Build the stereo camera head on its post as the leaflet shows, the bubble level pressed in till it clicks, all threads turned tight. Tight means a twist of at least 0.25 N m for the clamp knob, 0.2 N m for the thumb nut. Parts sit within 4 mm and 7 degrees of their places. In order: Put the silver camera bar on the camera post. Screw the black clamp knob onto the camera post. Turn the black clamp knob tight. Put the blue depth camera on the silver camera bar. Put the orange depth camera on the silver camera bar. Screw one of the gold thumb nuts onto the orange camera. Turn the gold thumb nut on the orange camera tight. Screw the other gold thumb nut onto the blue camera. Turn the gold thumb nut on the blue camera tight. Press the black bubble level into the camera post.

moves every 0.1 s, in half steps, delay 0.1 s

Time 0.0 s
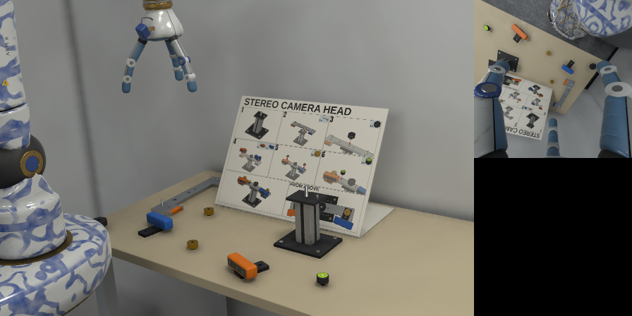C517 R458553564500600500428500569142t500418647i571541647m429541647e397489510

hold
B502495503
B506483510
B510469519
B514458525
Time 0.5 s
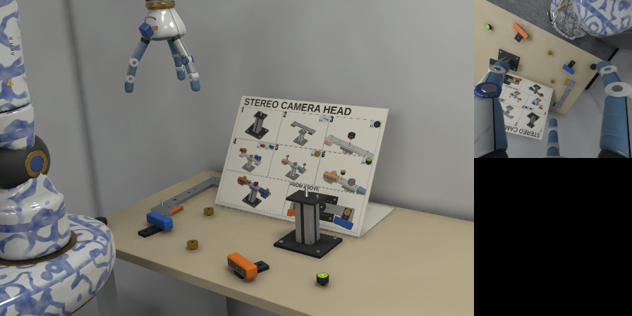C517 R461553564500600500426500568142t500418647i571541647m429541647e399489509

B517452529
B517453528
B513461523
B509475516
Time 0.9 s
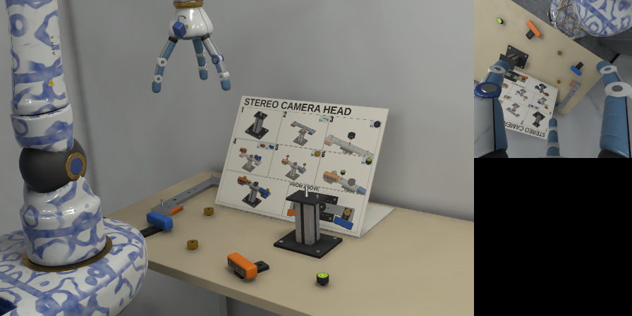C517 R475553561500600500421500562142t500418647i571541647m429541647e417489502

B504489507
hold
hold
hold
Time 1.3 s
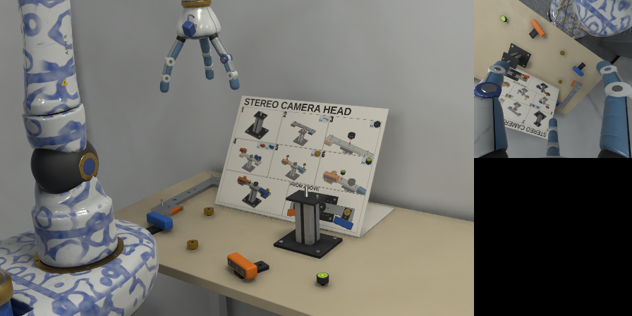C517 R477553561500600500420500560142t500418647i571541647m429541647e423489500

hold
hold
hold
hold
R493502529t500504500i497498500m503498500
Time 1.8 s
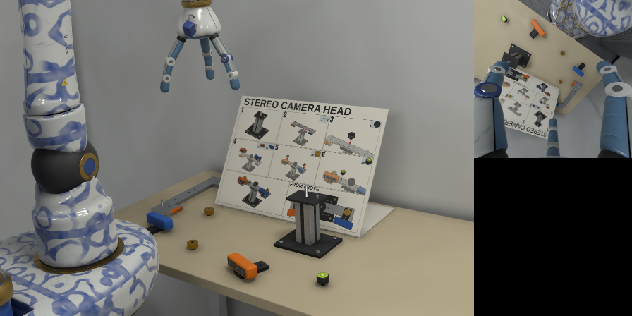C517 R477553561500600500420500560142t500418647i571541647m429541647e423489500

R484506561t500509500i492495500m508495500
R476520592500498500500t500512500i490494500m510494500
R471536608t500510500i491495500m509495500
R470548614t500507500i491495500m509495500
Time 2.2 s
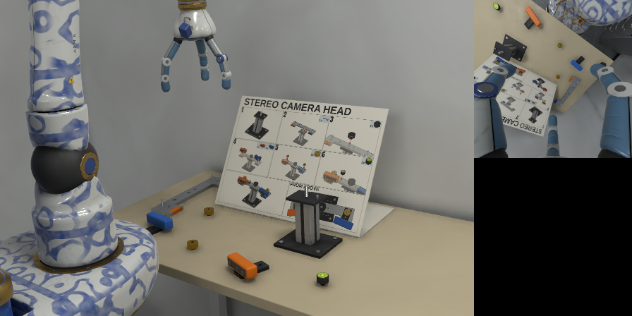C517 R473556575500600499419500559126t500429647i561535647m439535647e426489507

R470554614501498498500t500505500i491495500m509495500
R470558609t500505500i491495500m509495500
R471564608503498499500t500506500i491495500m509495500
R472570606t500507500i491495500m509495500
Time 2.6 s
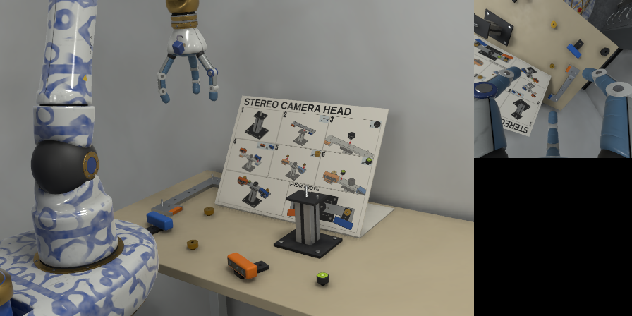C517 R466568598500600499419501559104t500437647i551529647m449529647e430493524

R473574604503498499500t500508500i491495500m509495500
R472578599t500508500i490494500m510494500
R475582594t500508500i492495500m508495500
R476588589503498499500t500508500i496497500m504497500
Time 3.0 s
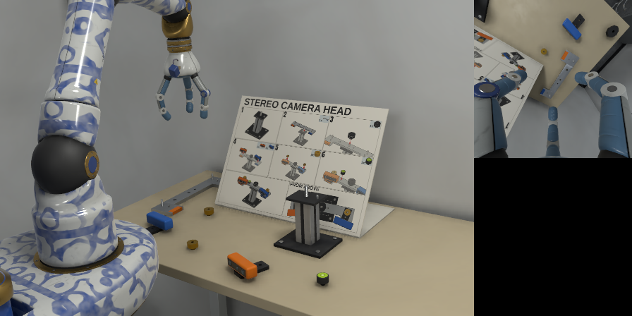C517 R461582617500600499418501558084t500445647i541524647m459524647e433502543

R477594583t500508500i497498500m503498500
R480600575t500501499i496498499m504498499
R484606568t500509498i485492496m515492496
R486614558503498499500t500505500i500500499m500500499e497574560
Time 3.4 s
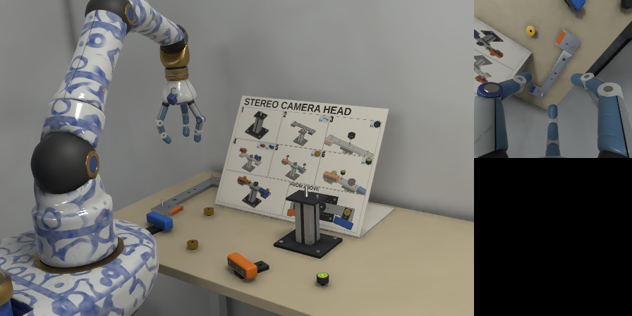C517 R455604637500600498418501557068t500454647i534520646m466520647e434517560

R487616546t500508499i495497499m505497499e494574553
R492608531t500500501i507504502m493504502
R497596519
R499570509i505503501m495503501
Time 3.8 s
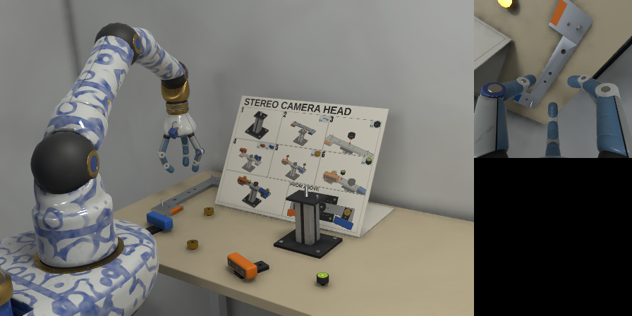C517 R452628645500600498417501556060t500460646i532518646m468518646e434533572

R501548503
R500524500
hold
hold
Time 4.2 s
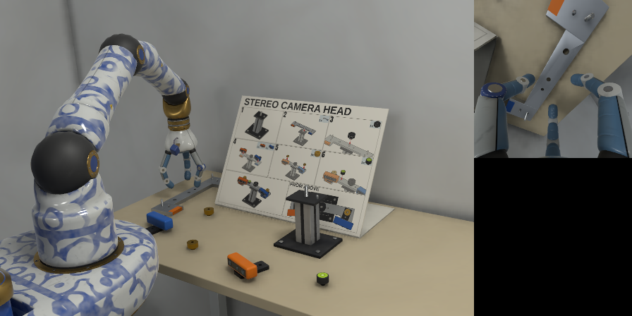C517 R452637646500600499417500556066t500459647i535520647m465520647e435539575

hold
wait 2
R501502498
R503506495
R503508495
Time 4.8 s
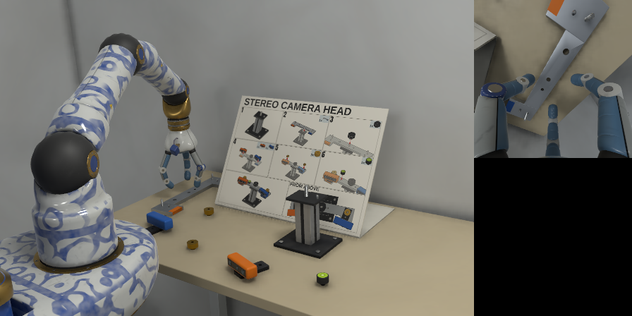C517 R452637646500600500417500556066t500459647i535520647m465520647e435539575

R501508498
R500510500
R500512500
R501512498
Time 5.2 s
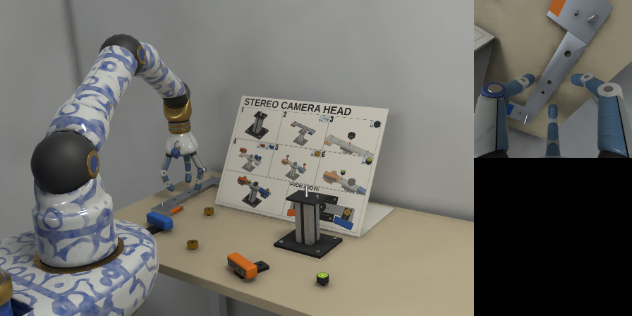C517 R452639646500600500417500556066t500459647i535520647m465520647e435540575

R500510500
R500510500
R500510500
R500510500
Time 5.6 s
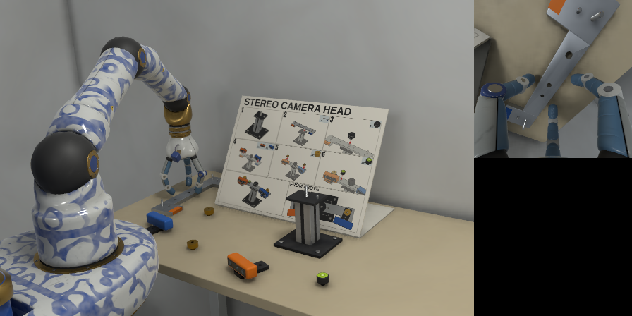C517 R452642646500600500417500556066t500459647i535520647m465520647e435541576

R500510500
R500510500
R500510500
R500508500
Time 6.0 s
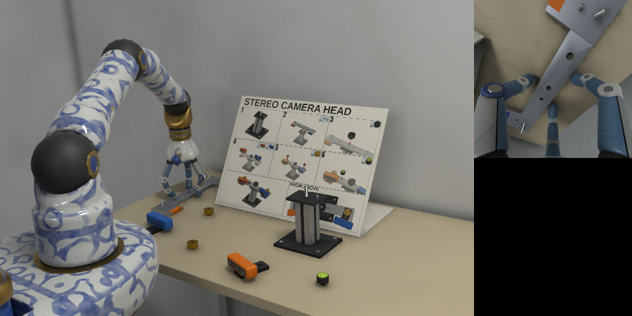C517 R452644646500600500417500556066t500459647i535520647m465520647e435542576

hold
hold
Rt500505500i496498500m504498500
hold
Rt500506500
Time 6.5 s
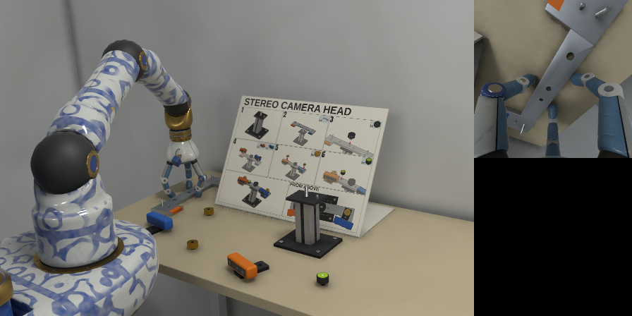C517 R452644646500600500417500556065t500460647i536520646m465520646e435543576

Rt500506499i496498500m504498500
Rt500506500i496498500m504498500
Rt500501500m504498500
Ri496498500m504498500
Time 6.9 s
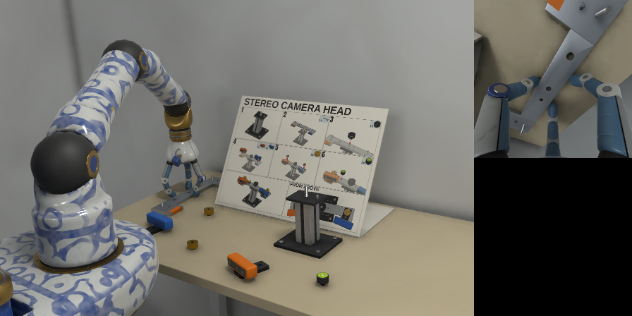C517 R452644646500600500417500556056t500467647i533519646m468518646e435542576

Ri496498500m504498500
Rm504498500
Ri496498500m504498500
Rm504498500
Ri496498500m499500500
Rm499500500
Ri496498500
R501506498
hold
Ri496498500
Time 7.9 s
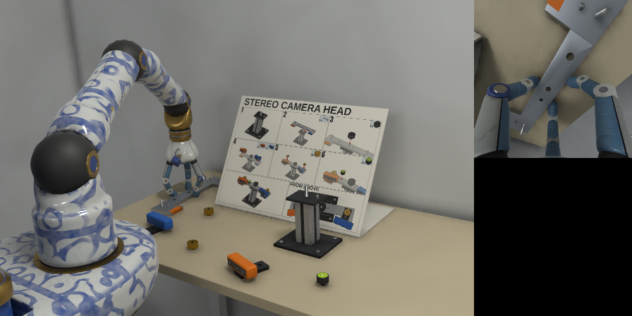C517 R452644646500600500417500556051t500466647i528517646m471517646e435542576

hold
Rt500506499i495496499m506497499
Rt500516495i483490493m518490493
Rt500524490i473484486m529484486
Rt500525489i474482485m525483486
Rt500527489i480483487m520483488
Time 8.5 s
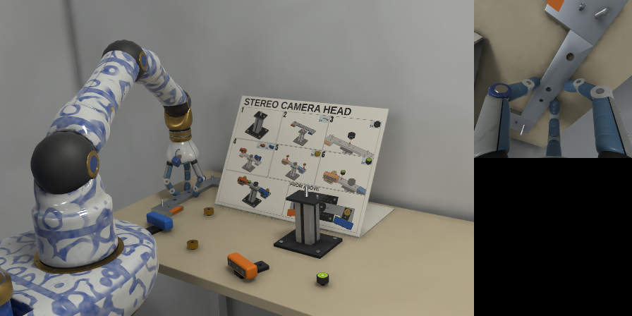C517 R452645645500600500418500557035t500469646i517515643m483515643e435543576

Ri489484492m510484492
Ri494484494m507484494
Ri495483494m506483494
hold
R501500498500500500500i495482494m505482494
R501490498
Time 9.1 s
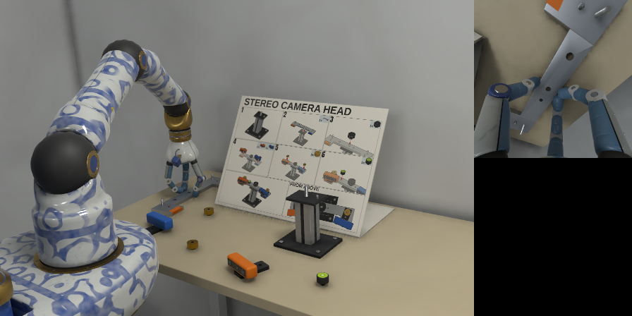C517 R452644646500600500417500557026t500468646i507514640m493514640e435542576

R498478496t500528488i496481494m504481493
R492464495
R485452490
R481442485t500527489i491485491m509485491
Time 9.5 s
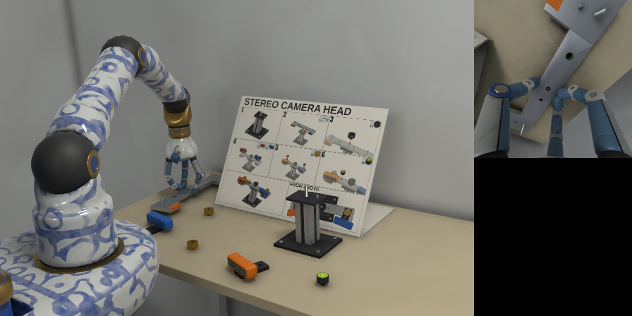C517 R452641645500600500418500557026t500468646i507514641m493514641e435539575

R479432481
R479424477
R482418469
R486414462
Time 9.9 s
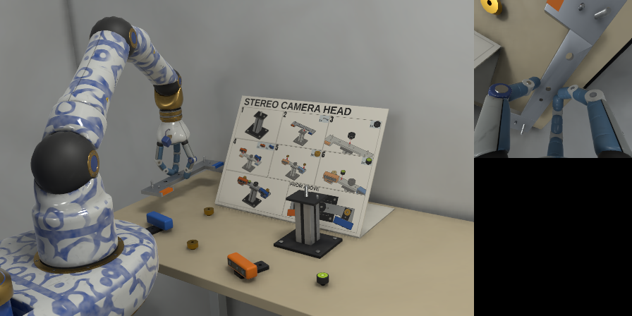C517 R447627641500600500417500556026t500469646i506514641m493514641e432528569

R493412455
R501414451
R512418444
R526424438499502502500
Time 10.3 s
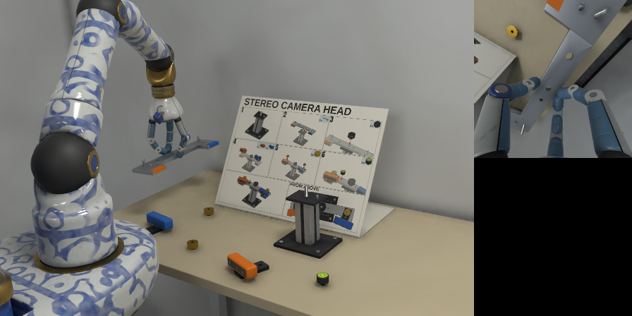C517 R446609632500600501417500556026t500469646i506514641m493514641e430514559

R538434434499504502500
R546444429498506499500e500460445
R556456429498512499500
R559464431498518499500
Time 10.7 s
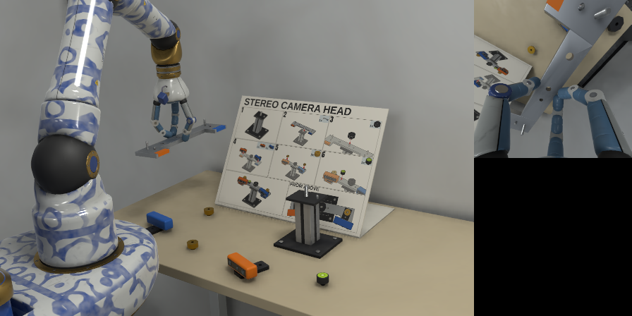C517 R453596618500600501419499558026t500469646i506514641m493514641e431503545

R566472431498526499500
R571480431500532500500
R572486432500536500500
R574492433500540500500
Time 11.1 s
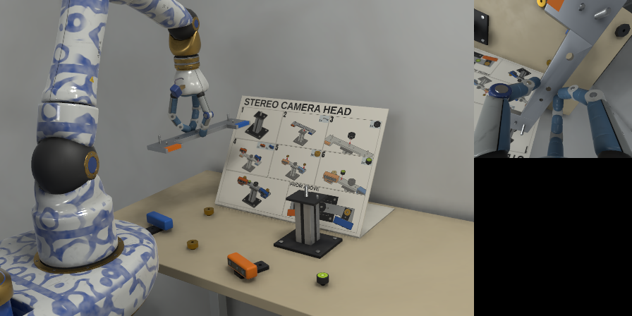C517 R467590604500600501431499572026t500469646i506514641m493514641e433498535

R574498436498544499500
R575500439498546499500
R577504440500546500500
R577508440501548498500
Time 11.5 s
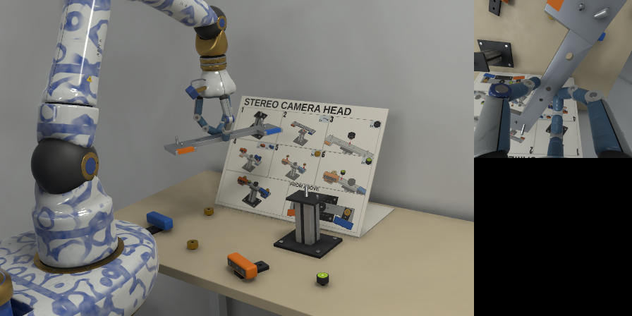C517 R484590591500600501457499590026t500469646i506514641m493514641e436497531

R578512441501550498500
R577514443500552500500
R578516446500552500500
R578520446501554498500e530516517
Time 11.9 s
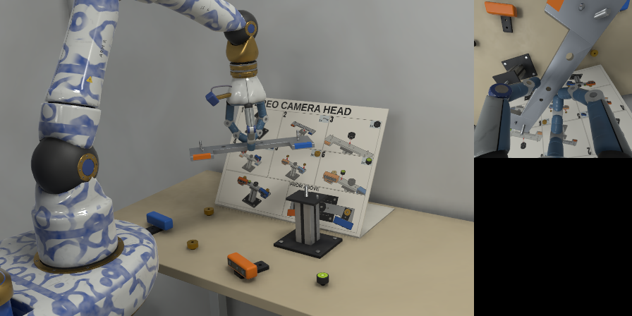C517 R501592579501600502493498600026t500469646i506514641m493514641e442498530

R578522446501554498500
R577524447501554498500
R574528448503554499500
R568532453503552499500
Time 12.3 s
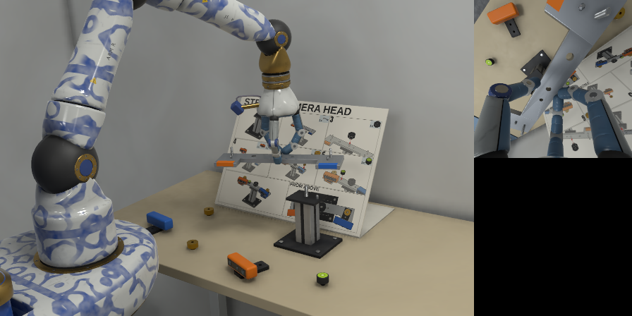C517 R518598568501600503532497595026t500469646i506514641m493514641e450502534

R553532465501540498500
R532530480500524500500
R513522491500510500500
hold
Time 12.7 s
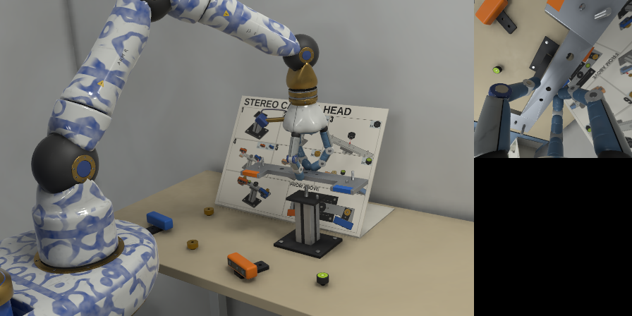C517 R530605560502600503559496581026t500469646i506514641m493514641e458508536

hold
hold
hold
R500498500
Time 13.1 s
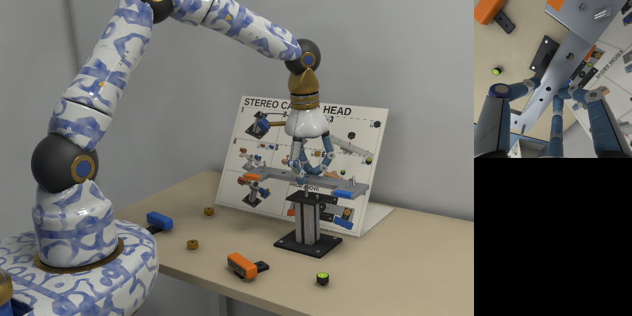C517 R530607560502600504560496580026t500469646i506514641m493514641e458508537

R499502502
R496506502
R495506504
R496506502497500501500
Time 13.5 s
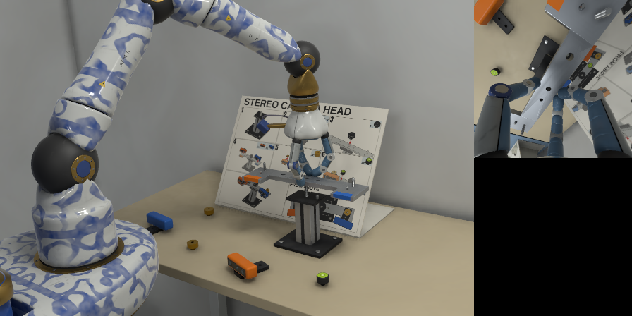C517 R530608560502600504560496580026t500469646i506514641m493514641e459508537

R497504501
R500504500
R500504500
R500504500
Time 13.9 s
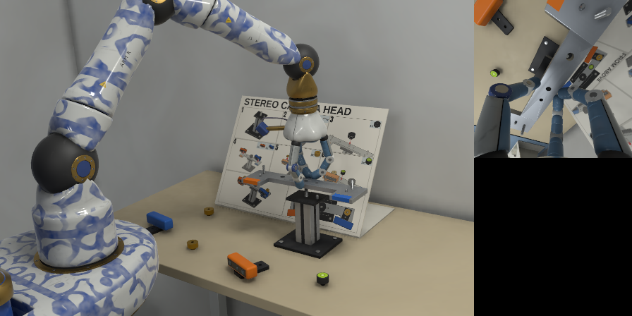C517 R529609561502600502560497580026t500469646i506514641m493514641e459509538

R498506499
R498506499
R500508500
R500508500
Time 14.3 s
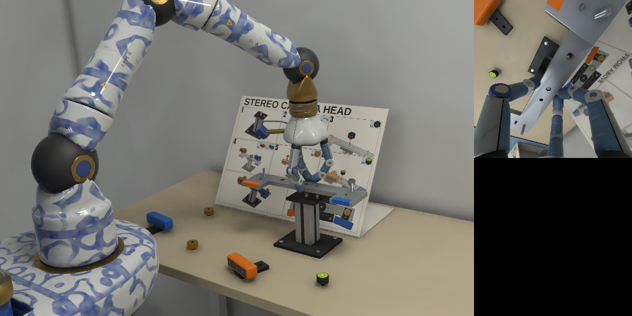C517 R529611561502600502560497580026t500469646i506514641m493514641e459509538

R500506500
R498506499
R498508499
R500508500
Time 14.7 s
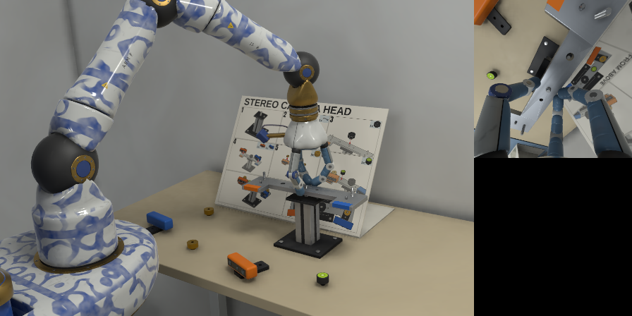C517 R529614561502600502560497580026t500469646i506514641m493514641e460510539

R500506500
R500506500
R500504500
hold
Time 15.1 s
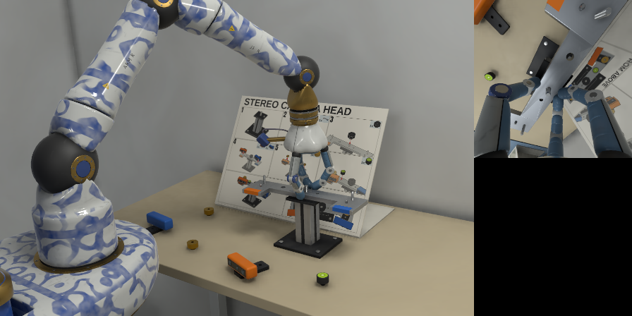C517 R529616561502600502560497580026t500469646i506514641m493514641e461511539

hold
R500500500t500520492i491491493m507488493
Rt500507498i498496498m502496498
Rt500499500i501500500m499500500
Ri502500500m499500500
Rt500498500i502501500m498501500
Rt500498500i502501501m498501501
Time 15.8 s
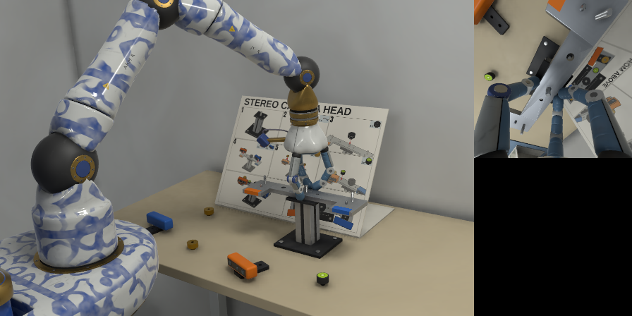C517 R529616561502600502560497580028t500467646i507515641m492515641e461511539

Rt500494500i508503502m492503502
Rt500490500i518505504m482505504
Rt500492500i520504504m481504504
Rt500498500i516502503m485502503
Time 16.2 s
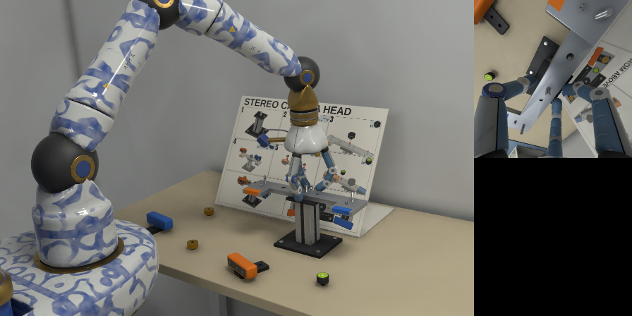C517 R529616561502600502560497580047t500459646i519518644m480518644e461511539

Rt500503500m491500502
Rt500505500i505500501m495500501
Rt500503500
hold
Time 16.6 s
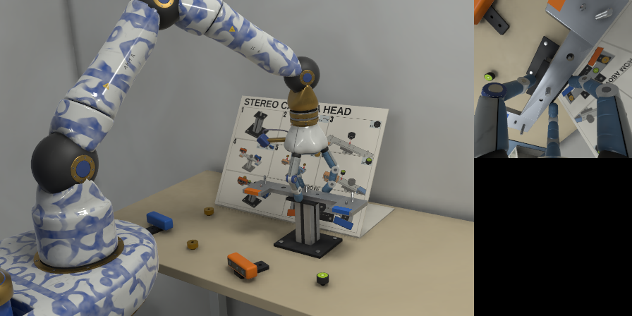C517 R529616561502600502560497580059t500461646i531519646m468519646e461511539

hold
R497470501i500499500m500499500
R489440502500498500500t500507498i492495498m508495498
R459430512500492500500t500502500i499499500m501499500
R424436522500488500500t500506499i493496499m507496499
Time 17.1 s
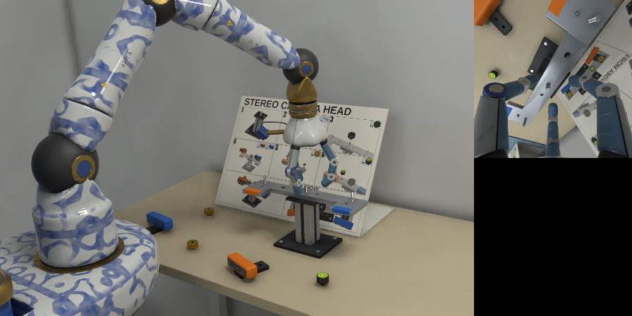C517 R528610561502600502559497580055t500463646i530518646m469518646e458509538

R399456530500484500500t500499501i502501501m498501501
R387478534499482502500
R383494537498480503500t500498501
R382502538498480503500
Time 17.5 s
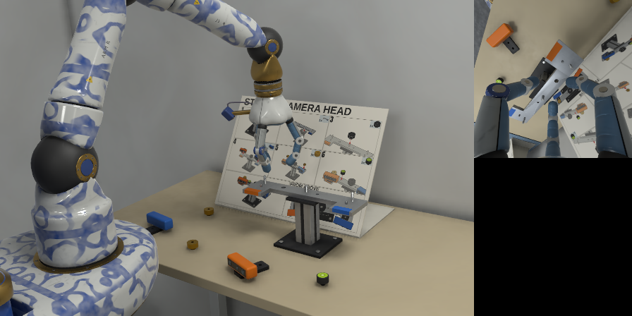C517 R509600567503600503550496587051t500466646i528516646m471516646e444499531

R382508538499480502500
R382512536499480502500
R382516536499480502500
R383520537499482502500
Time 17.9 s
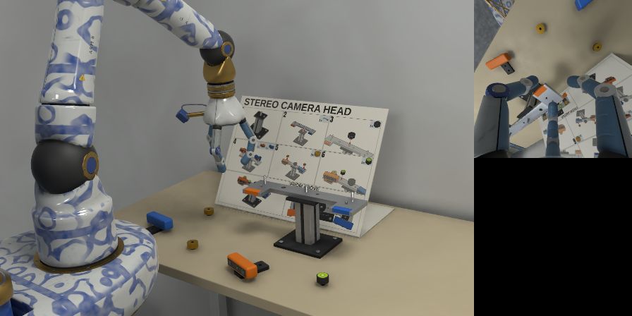C517 R487601573502600502538497592053t500465647i530517646m470517646e433494525

R386524536498482503500
R386526536500480504500e469500508
R386528536501480503500
R385530535499482502500
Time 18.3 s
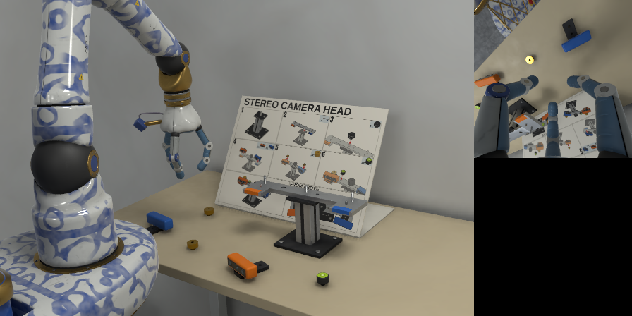C517 R458606581501600501523498597053t500465647i530517646m470517646e426493525

R386534536499482502500
R389538536501482503500
R389540536501480503500
R392544535501482503500
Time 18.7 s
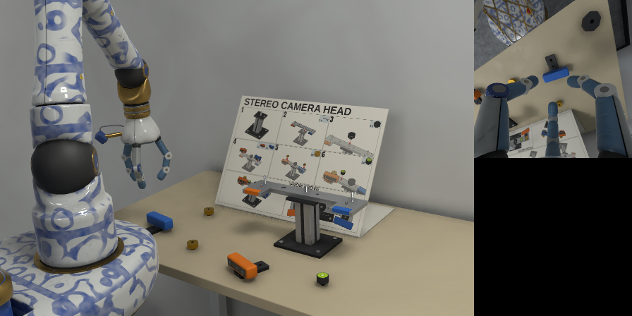C517 R434614588501600500509499600053t500465647i530517646m470517646e420495530

R395552534501482503500
R401556531501484503500
R419560526501486503500
R439560520502490501500
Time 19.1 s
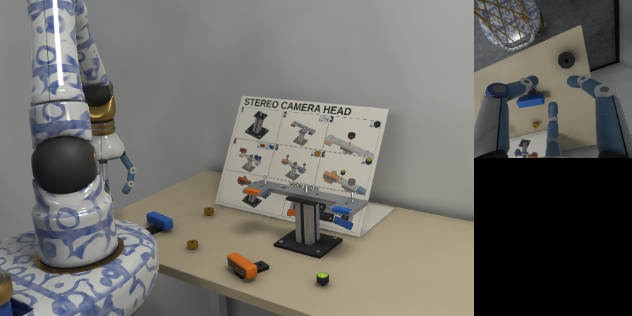C517 R411624594500600500496500600053t500465647i530517646m470517646e412500541

R466552512502494501500
R487538506
R499520502
R503508499
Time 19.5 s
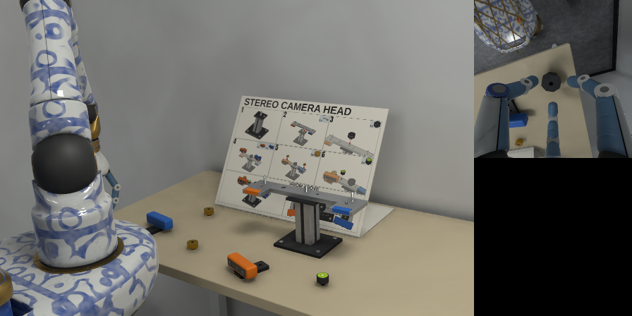C517 R402635597500600500491500600053t500465647i530517646m470517646e407507549

hold
hold
R500498500
hold
hold
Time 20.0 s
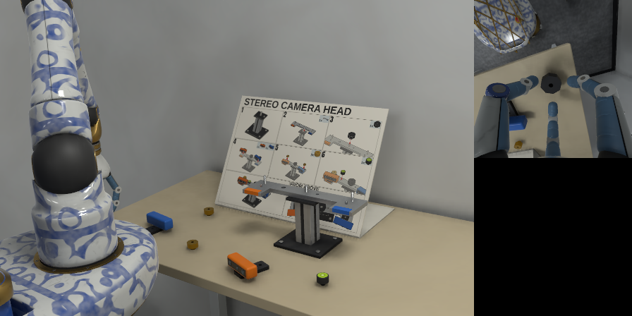C517 R402636597499600500491500600053t500465647i530517646m470517646e407507550

R500498500
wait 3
R501502498
R503504495498500499500
R503508495
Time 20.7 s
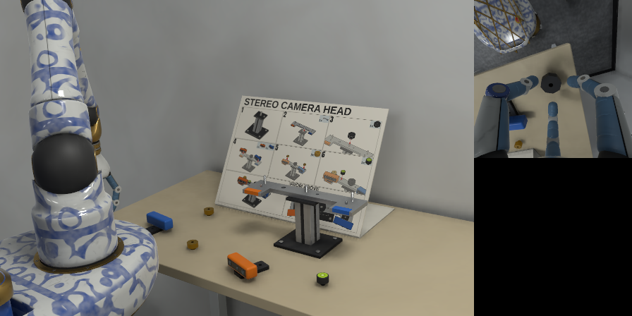C517 R402636597499600500491500600053t500465647i530517646m470517646e407507550

R502508497
R501508498
R500508500
R500510500
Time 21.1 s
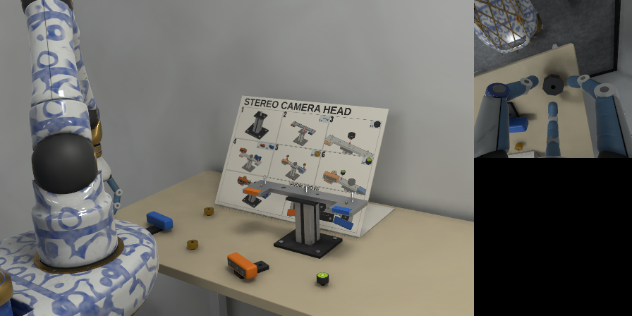C517 R403638596500600499491500600053t500465647i530517646m470517646e407508551

R500510500
R500508500
R500508500
R500508500
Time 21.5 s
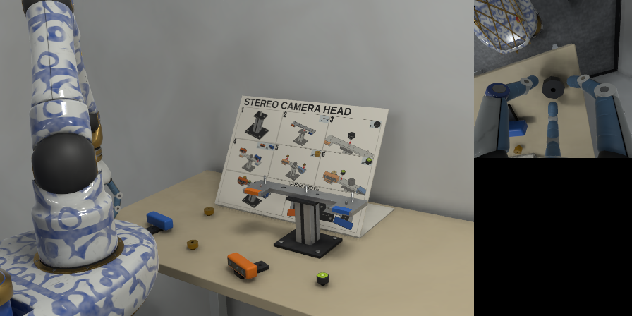C517 R403640596500600499491501600053t500465647i530517646m470517646e407509552

R500508500
R500508500
hold
hold
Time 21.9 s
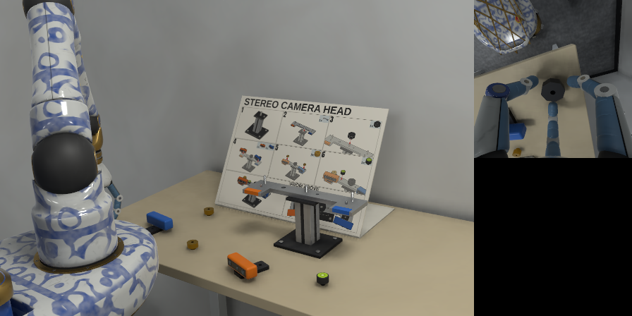C517 R403642596500600499491500600053t500465647i530517646m470517646e407510553

hold
Rt500505500i497498500m504498500
Ri496498500
Rt500505500m504498500
Rt500505500i496498500m504498500
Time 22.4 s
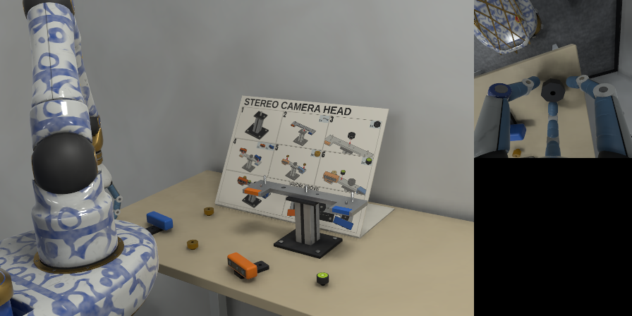C517 R403642596500600500491500600047t500469647i528516646m473516646e407510554

Rt500505500m504498500
Rt500505500i497498500m504498500
Rt500505500i497498500m504498500
Rt500505500i497498500m504497500
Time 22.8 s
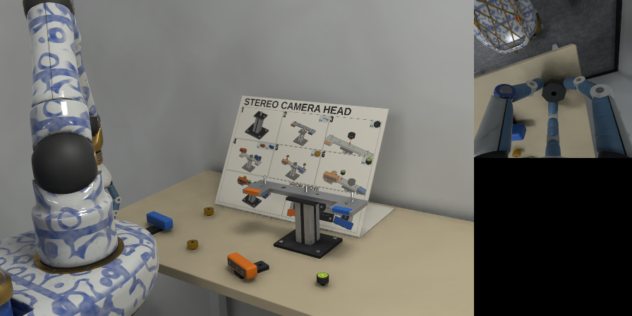C517 R403642596500600500491500600037t500474647i524514646m477514646e407510554

Rt500502499i499499499m502499499
Rt500506497i492496497m508495496
Rt500511495i486492494m514492493
Rt500513494i484490492m516490492
Ri484491493
